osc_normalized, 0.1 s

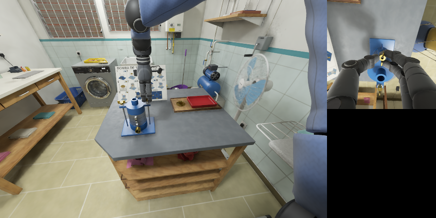R 667 -36 210, 0 0 -100, -100 7 0, 7, tips 0 -16 176, 15 14 179, -15 12 178. Base. Head -12 36. Camera 141 -21 506, 80 -16 -58, -20 -98 0

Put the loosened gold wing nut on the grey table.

[-0.003, -0.002, 0.052, 0.000, 0.000, 0.000, 1.00, 0.000, 0.000, 0.000, 0.000, 0.000, 0.000, 0.000, 0.000, 0.000, 0.000, 0.000, 0.000, 0.000, 0.000]
